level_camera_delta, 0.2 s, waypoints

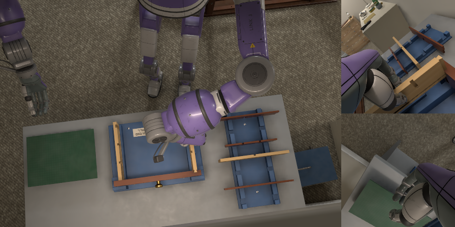R -461 1062 246, 12 27 -95, -4 96 27, 16, tips 15 31 124, 21 62 125, 4 63 125, -12 63 122. L 67 1054 143, 1 100 1, -100 1 -1, 6, tips 15 -34 124, 20 -55 126, 3 -54 125, -12 -53 121. Base. Camera 1193, 0 98 22, 100 0 0

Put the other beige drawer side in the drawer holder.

R500500500500500500501t500500500i501500500m500500500r500501500 L500514500500500501494t502467485i500521490m501508495r501504498 B500500500
